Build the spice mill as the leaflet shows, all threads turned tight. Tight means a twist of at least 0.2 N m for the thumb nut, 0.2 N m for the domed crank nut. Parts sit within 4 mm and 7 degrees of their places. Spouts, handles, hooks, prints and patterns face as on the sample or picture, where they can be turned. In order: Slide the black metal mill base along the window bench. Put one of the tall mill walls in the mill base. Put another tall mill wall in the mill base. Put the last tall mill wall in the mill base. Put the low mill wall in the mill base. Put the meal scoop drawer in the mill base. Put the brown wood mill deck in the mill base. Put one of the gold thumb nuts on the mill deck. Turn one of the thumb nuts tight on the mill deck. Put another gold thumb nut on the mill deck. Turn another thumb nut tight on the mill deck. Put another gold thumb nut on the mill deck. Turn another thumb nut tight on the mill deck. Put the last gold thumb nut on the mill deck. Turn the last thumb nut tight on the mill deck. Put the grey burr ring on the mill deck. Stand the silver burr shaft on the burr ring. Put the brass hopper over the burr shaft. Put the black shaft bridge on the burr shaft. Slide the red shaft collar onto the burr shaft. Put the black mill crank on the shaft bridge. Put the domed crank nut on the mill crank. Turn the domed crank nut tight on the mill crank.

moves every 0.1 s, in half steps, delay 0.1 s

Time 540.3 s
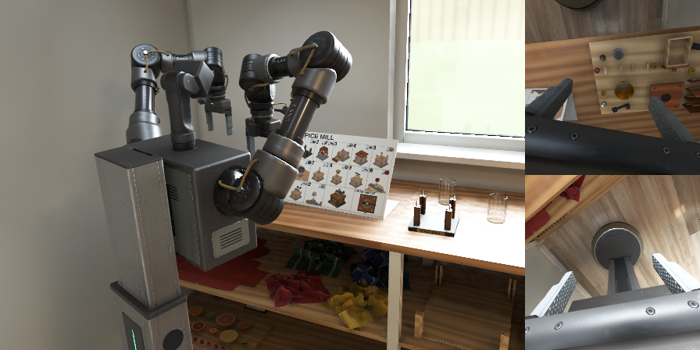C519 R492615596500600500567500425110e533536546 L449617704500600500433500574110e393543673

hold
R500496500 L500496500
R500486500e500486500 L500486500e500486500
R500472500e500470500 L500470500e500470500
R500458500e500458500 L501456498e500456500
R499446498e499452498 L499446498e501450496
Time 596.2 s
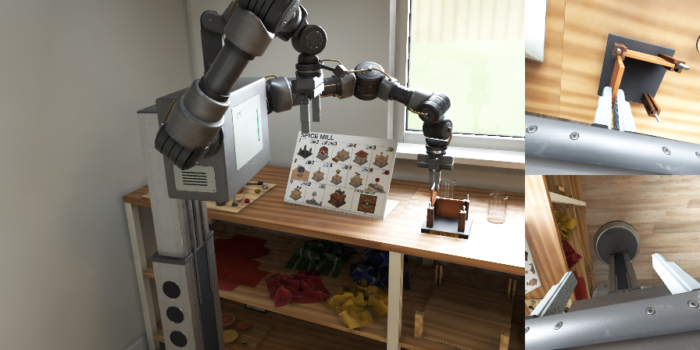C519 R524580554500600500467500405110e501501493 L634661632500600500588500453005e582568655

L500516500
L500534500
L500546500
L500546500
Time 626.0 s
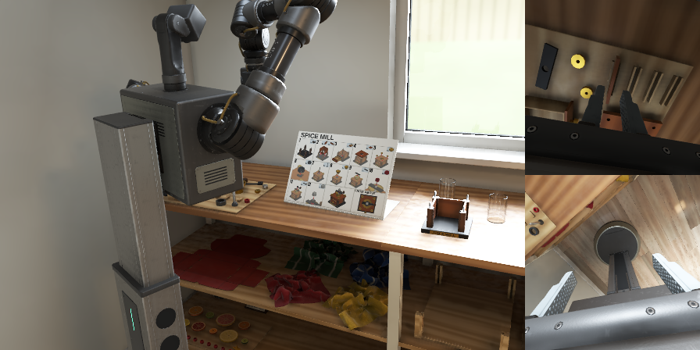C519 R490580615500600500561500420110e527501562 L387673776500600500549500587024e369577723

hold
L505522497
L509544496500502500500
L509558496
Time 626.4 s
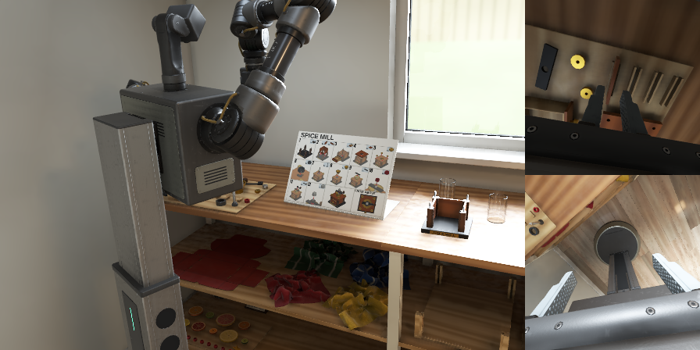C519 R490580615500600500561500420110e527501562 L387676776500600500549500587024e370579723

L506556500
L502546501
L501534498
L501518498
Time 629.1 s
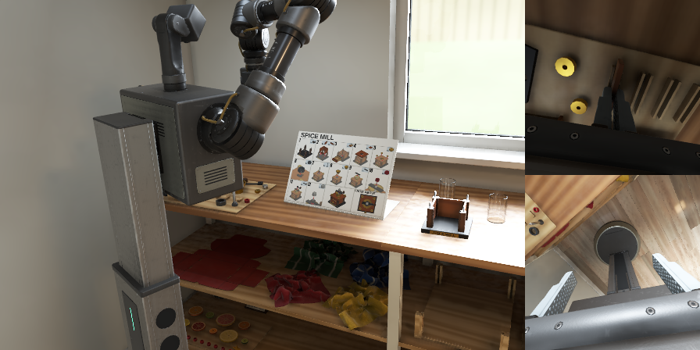C519 R490580615500600500561500420110e527501562 L388684776500600500550500587005e372582724

L555406506500478500500
L577408508499468502500
L587418509499466502500
L576438506499470502500
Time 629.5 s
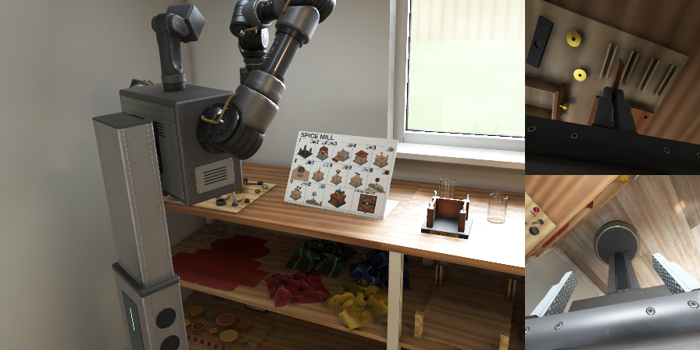C519 R490580615500600500561500420110e527501562 L401665777500600500532500595005e376575725

L553456503500478500500
L527476500500488500500
hold
hold
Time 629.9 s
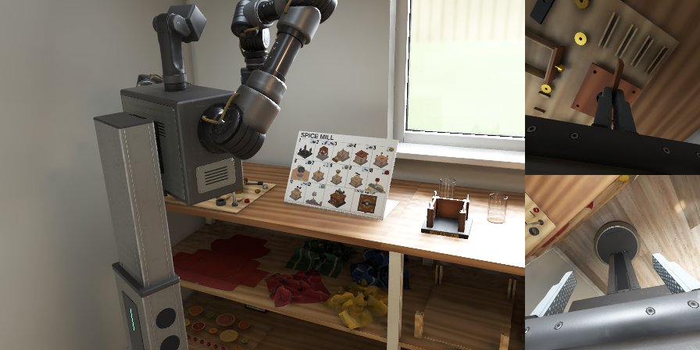C519 R490580615500600500561500420110e527501562 L408659777500600500523500597005e381573726

hold
hold
hold
hold
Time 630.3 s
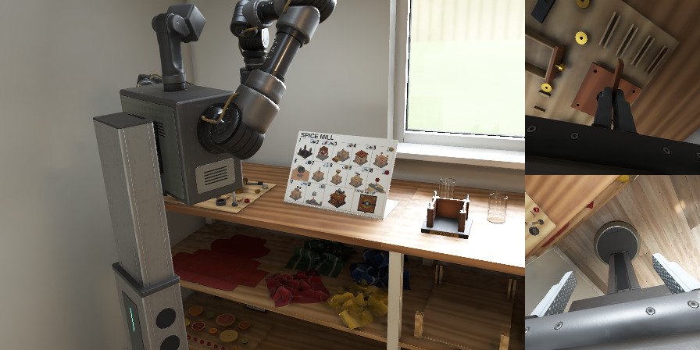C519 R490580615500600500561500420110e527501562 L408659777500600500523500597005e381573726

B501500496
L500500500 B504500488
B507500478
L508500500 B509500470
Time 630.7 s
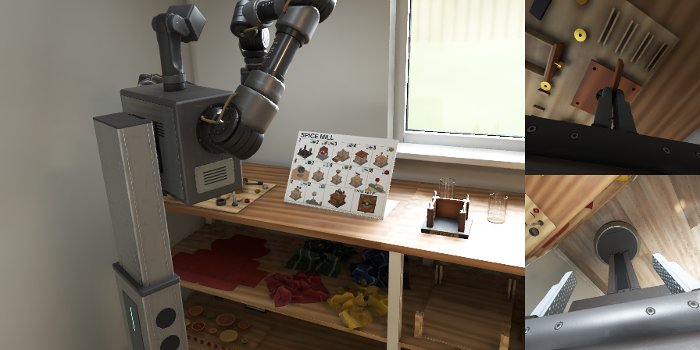C519 R491580614500600500559500419110e528501560 L413659778500600500525500597005e387573728

B511500462
R505500497 B514499454
L502498499 B516499447
B518499440
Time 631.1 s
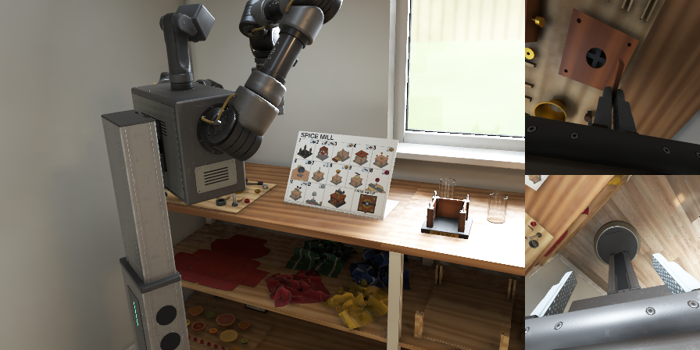C519 R501580608500600500548500412110e530501549 L444659781500600500537500593005e414573735

B519499436
B522499430
L502498499 B523498425
B524498421
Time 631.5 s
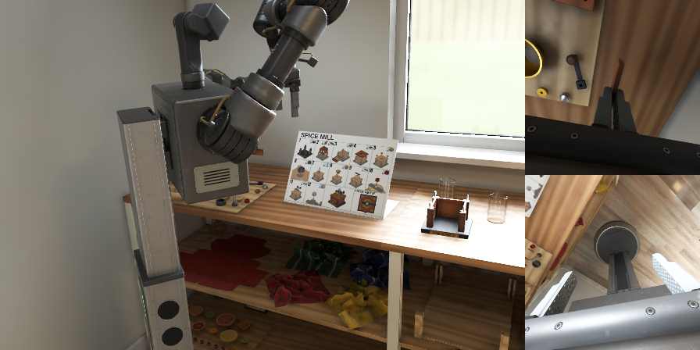C519 R514580597500600500530500405110e531501532 L493659778500600500554500584005e456573738

B524498419
R499500496 B525498418
L501498498 B525498416
B525498416
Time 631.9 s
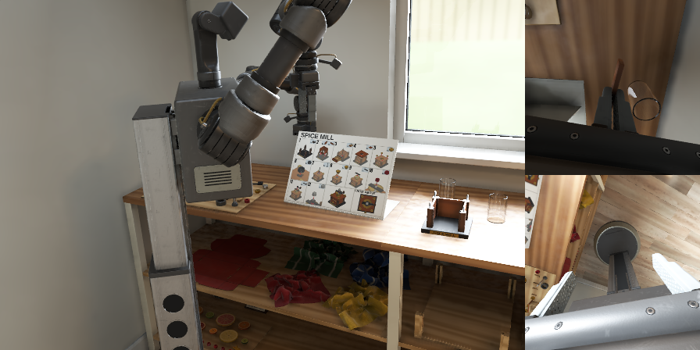C519 R527580580500600500506500400110e528501513 L550659760500600500573500568005e505573731

B525498419
B524498422
B523498424
L496498499 B521498429
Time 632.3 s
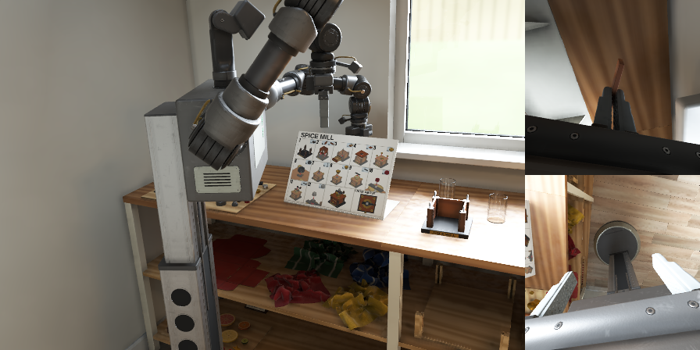C519 R536580558500600500479500402110e520501495 L607659725500600500589500546005e550573712

B520498433
B518498438
B517498445
B514499453
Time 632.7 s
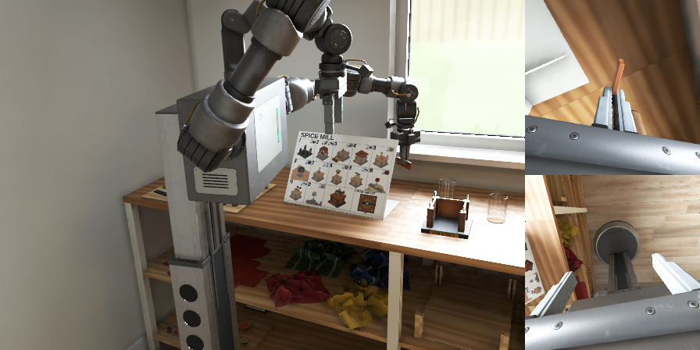C519 R538580543500600500463500407110e511501483 L636659696500600500595500531005e581573691

L498500501 B512499461
L496500505498500499500 B509499468
B507499475
B504499484
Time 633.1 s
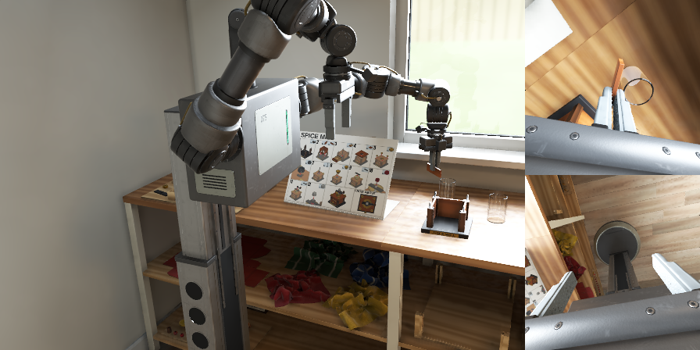C519 R539580533500600500453500412110e506501477 L653659675500600500598500520005e595573678

R499500504 L497498503
hold
R499498504
hold
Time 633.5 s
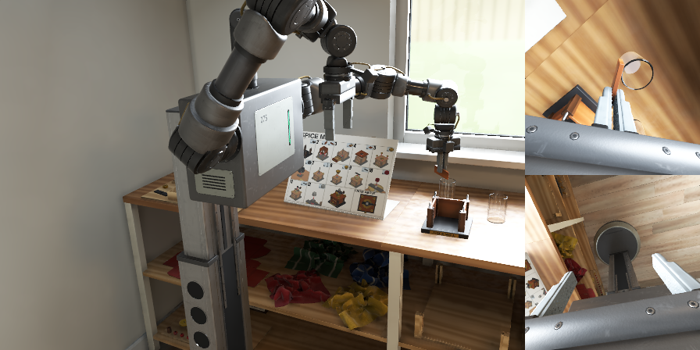C519 R539580532500600500452500413110e505501477 L655659672500600500598500518005e596573677

hold
hold
hold
hold
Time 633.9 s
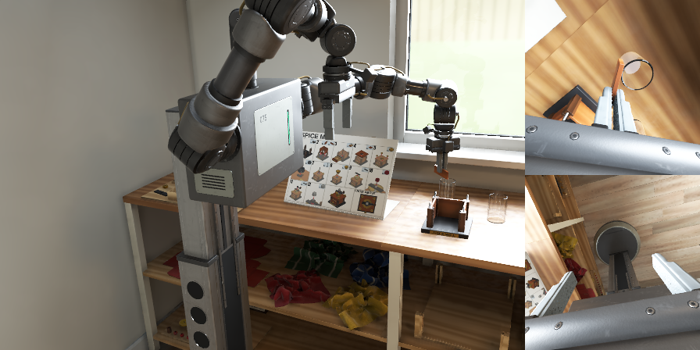C519 R538580532500600500451500413110e505501477 L655659671500600500598500518005e597573676

L499500502
hold
hold
L499498468500488500500 B500500500
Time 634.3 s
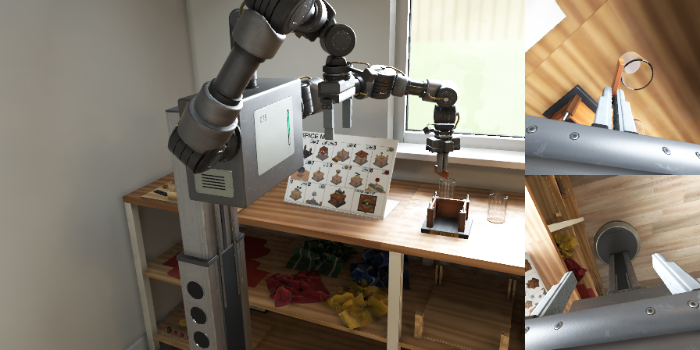C519 R538580532500600500451500413110e505501477 L655659672500600500598500518005e597573676

L498496437502476501500
L493494402502464501500e512492481
L488494384500456500500e516484475
L484494370500450500500e520480468
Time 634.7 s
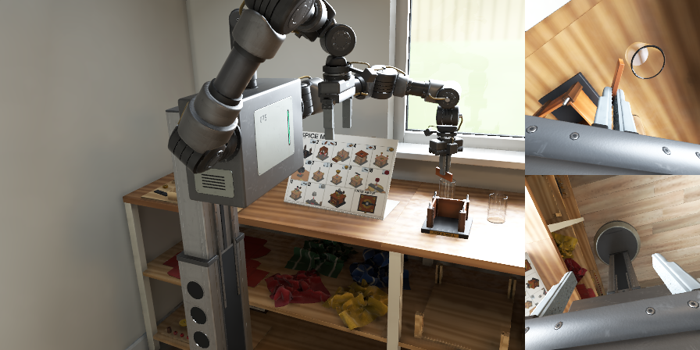C519 R538580532500600500451500413110e505501477 L654659658500600501594500535005e599572673

L478494369498448499500e521482463
L469498370499446502500e523484459
L464496373498446501500e524490455
L459500377499446502500e524494455
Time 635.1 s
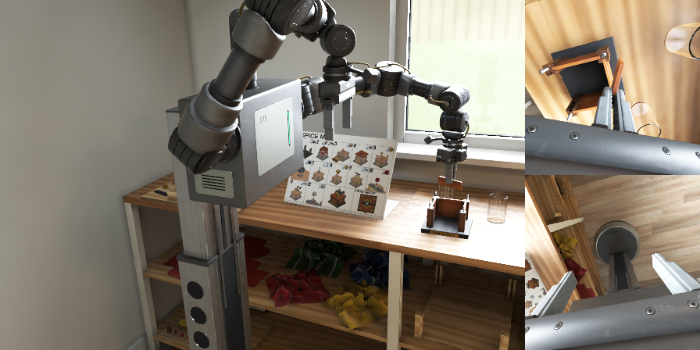C519 R538580532500600500451500413110e505501477 L649658633500600501576499565005e603568665

L456500387500448500500e522492454
L461508413500458500500e517496463
L472512440498470499500e512502474
L484512470e506504487
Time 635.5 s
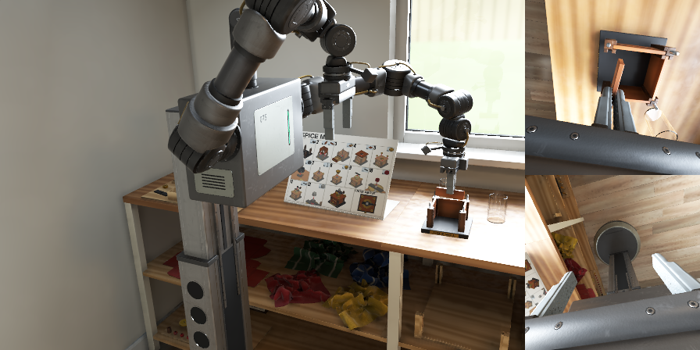C519 R538580532500600500451500413110e505501477 L641659613500600501552499585005e606568657

hold
L500500500500498500500
hold
hold
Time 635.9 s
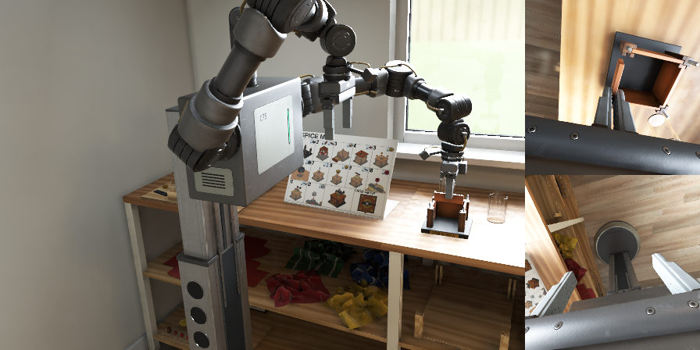C519 R539580532500600500451500413110e505501477 L640660611500600500548500588005e607568656

hold
L500502508
L501504517
L503506520500498500500
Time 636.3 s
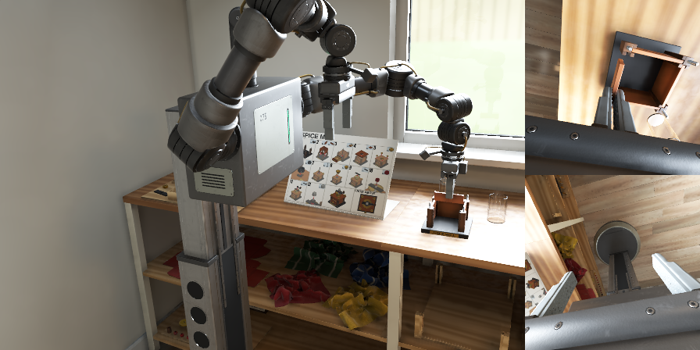C519 R538580532500600500451500413110e505501477 L640660612500600500548500588005e606568657

L502506515
L501508511
L500510506
L501518502
